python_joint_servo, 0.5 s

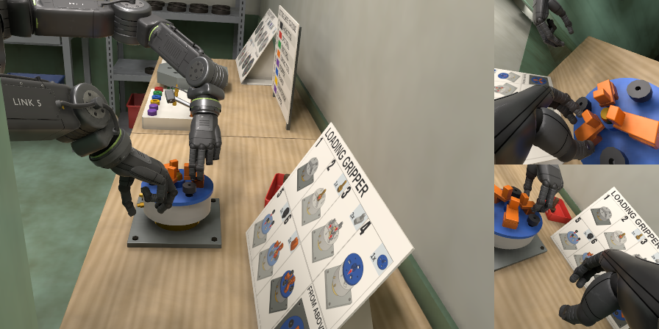R joints 119 68 -132 131 56 -47 57, 453 -216 1031, 0 1 -100, 94 34 0, 33, tips 13 17 105, 20 62 105, 6 62 105, -8 34 55, -18 33 50. L joints 89 26 -103 81 119 -48 -48, 533 3 992, -1 0 -100, 0 100 0, 33, tips 13 -16 105, 20 -63 105, 5 -61 106, -8 -35 49, -19 -35 44. Torso joints 789. Base. Camera 538 -916 1447, 10 90 -43, 99 -7 7
right.servo_j([2.076, 1.183, -2.298, 2.293, 0.980, -0.814, 1.001])
right.gripper.move(0.033)
right.move_thumb(0.013, 0.017, 0.105)
right.move_index(0.020, 0.062, 0.105)
right.move_middle(0.006, 0.062, 0.105)
right.move_ring(-0.008, 0.034, 0.055)
right.move_little(-0.018, 0.033, 0.050)
left.servo_j([1.552, 0.447, -1.799, 1.412, 2.080, -0.844, -0.844])
left.gripper.move(0.033)
left.move_thumb(0.013, -0.016, 0.105)
left.move_index(0.020, -0.063, 0.105)
left.move_middle(0.005, -0.061, 0.106)
left.move_ring(-0.008, -0.035, 0.049)
left.move_little(-0.019, -0.035, 0.044)
torso.move(0.789)
base.move(0.000, 0.000, 0.000)

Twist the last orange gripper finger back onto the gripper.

right.servo_j([2.080, 1.184, -2.297, 2.294, 0.986, -0.817, 0.997])
right.move_thumb(0.013, 0.016, 0.104)
right.move_ring(-0.009, 0.034, 0.055)
left.servo_j([1.710, 0.780, -1.863, 1.736, 2.051, -0.829, -0.701])
left.gripper.move(0.060)
left.move_thumb(0.013, -0.003, 0.105)
left.move_index(0.020, -0.076, 0.105)
left.move_middle(0.005, -0.075, 0.106)
left.move_ring(-0.008, -0.034, 0.054)
left.move_little(-0.018, -0.034, 0.048)
torso.move(0.788)
